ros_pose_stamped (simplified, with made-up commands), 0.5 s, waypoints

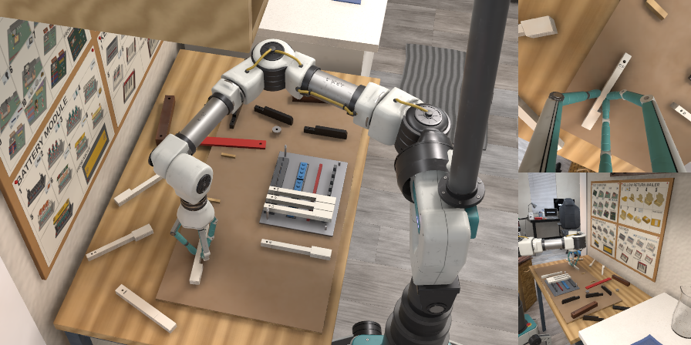R 556 -91 31, 0 0 -100, -99 11 0, 8, tips 0 -14 198, 6 7 197, -6 7 197. Base. Camera 367 888 1513, 3 -64 -77, -100 -3 -1
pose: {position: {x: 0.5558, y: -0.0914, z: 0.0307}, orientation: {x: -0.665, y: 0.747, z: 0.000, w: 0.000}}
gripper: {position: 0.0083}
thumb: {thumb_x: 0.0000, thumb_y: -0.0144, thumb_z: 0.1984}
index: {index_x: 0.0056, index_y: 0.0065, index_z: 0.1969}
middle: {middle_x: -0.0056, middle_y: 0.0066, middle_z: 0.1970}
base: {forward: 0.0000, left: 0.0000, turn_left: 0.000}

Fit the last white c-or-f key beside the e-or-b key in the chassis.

pose: {position: {x: 0.5210, y: -0.1171, z: 0.0985}, orientation: {x: -0.738, y: 0.675, z: 0.000, w: 0.001}}
gripper: {position: 0.0000}
thumb: {thumb_x: 0.0000, thumb_y: -0.0042, thumb_z: 0.1949}
index: {index_x: 0.0009, index_y: -0.0005, index_z: 0.1945}
middle: {middle_x: 0.0002, middle_y: -0.0002, middle_z: 0.1939}
base: {forward: 0.0001, left: -0.0002, turn_left: 0.000}
